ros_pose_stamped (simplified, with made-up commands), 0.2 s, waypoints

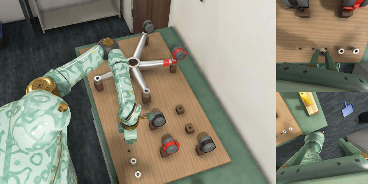R 332 -244 305, 0 0 -100, 0 -100 0, 110. L 389 149 89, 0 0 -100, -6 -100 0, 22. Base. Camera 324 -441 1189, 10 60 -80, 99 -15 1
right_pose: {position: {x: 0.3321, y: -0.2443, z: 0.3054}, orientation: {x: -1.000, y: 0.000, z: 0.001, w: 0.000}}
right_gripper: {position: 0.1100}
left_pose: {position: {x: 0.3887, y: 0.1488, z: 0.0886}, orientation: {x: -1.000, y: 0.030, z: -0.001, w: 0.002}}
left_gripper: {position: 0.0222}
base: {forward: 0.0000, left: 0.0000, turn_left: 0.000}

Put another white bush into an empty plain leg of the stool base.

right_pose: {position: {x: 0.3321, y: -0.2440, z: 0.3055}, orientation: {x: -1.000, y: 0.000, z: 0.000, w: 0.000}}
left_pose: {position: {x: 0.4114, y: 0.1949, z: 0.1052}, orientation: {x: -1.000, y: 0.004, z: 0.000, w: 0.002}}
left_gripper: {position: 0.0004}
base: {forward: 0.0000, left: 0.0001, turn_left: 0.000}
